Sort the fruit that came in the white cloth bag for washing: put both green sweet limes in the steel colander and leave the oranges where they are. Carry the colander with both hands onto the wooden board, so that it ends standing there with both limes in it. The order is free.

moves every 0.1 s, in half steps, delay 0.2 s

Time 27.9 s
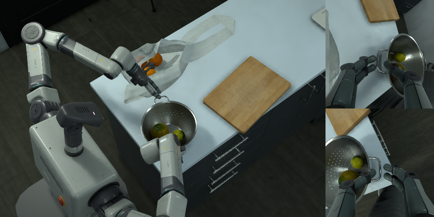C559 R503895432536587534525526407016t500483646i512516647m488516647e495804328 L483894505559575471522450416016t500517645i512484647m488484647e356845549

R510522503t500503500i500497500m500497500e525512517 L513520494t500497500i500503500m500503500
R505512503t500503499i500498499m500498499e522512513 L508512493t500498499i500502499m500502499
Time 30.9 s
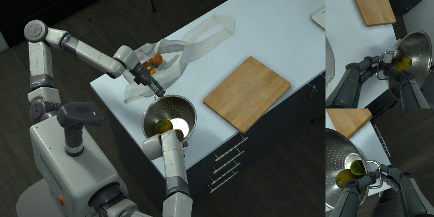C559 R506886435536587534526526407000t500496643i512505645m488504644e499809325 L487886504560575472523450417000t500504643i512494645m488497644e360840549

R585484545509488505500 L554484538490488501500
R593494551509488508500i500493497 L561496542490486501500i500509496e547496502
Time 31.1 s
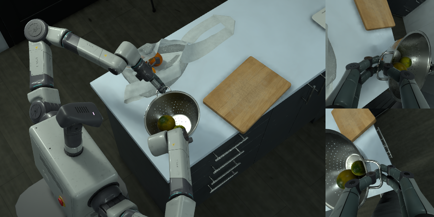C559 R513883438533587537528529408000t500496643i512505645m488504644e501811325 L492882507561574472526448419000t500503643i512494645m488497644e363838548

R596498553509488508500 L563498543493486500500e552500502
R593496551510486506500e548536533 L559496541493486500500
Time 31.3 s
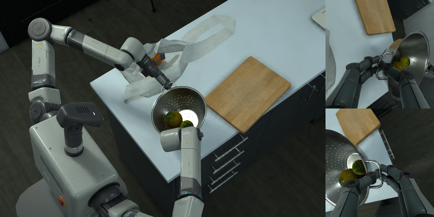C559 R523883444529586541531532411000t500496643i512505645m488504645e506814327 L498883511561574472530445422000t500503643i512495645m488497644e368837548

R592494553512486507500 L558494540491486499500
R594496552512486507500i500493497 L558496540491486499500
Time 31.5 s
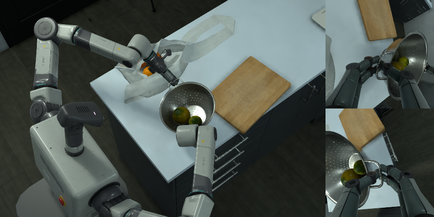C559 R533883450524586545534536413000t500496643i512505645m488504645e510817331 L505883516562573473534443425000t500503643i512495645m488497645e373837548

R595496555510486506500 L561496542492486498500
R592496556510488506500 L561496542492486498500
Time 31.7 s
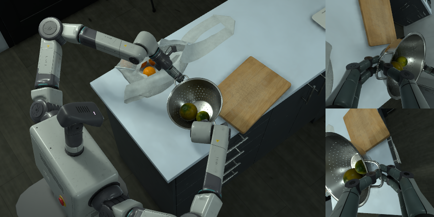C559 R543883456519585549537540416000t500496643i512505645m488504645e515821335 L512883520563572473538441429000t500503643i512495645m488497645e378837548

R594496557511488509500 L561496542492484498500
R592494556510488506500 L560496540492484498500
